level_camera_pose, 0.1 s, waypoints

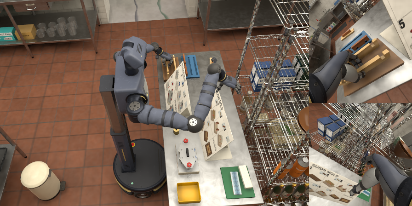R 374 1270 1050, 0 100 0, 100 0 4, 96, tips 15 -12 123, 21 106 124, 4 106 125, -13 107 122, -28 104 102. L 29 1684 1685, -4 100 -3, -100 -4 -3, 15, tips 15 -34 124, 22 -64 124, 2 -63 123, -10 -40 66, -21 -39 60. Base. Camera 1758, -4 79 61, 100 5 0
R594818513500600500600500504096t500500500i500500500m500500500r500500500l500500500 L507921671496600497400496497015t500500500i500500500m500500500r500500500l500500500 B500500500

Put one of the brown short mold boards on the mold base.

R593817513 L507918671496600498400496497027t500508500i501496501m502495502r501500500l500501500
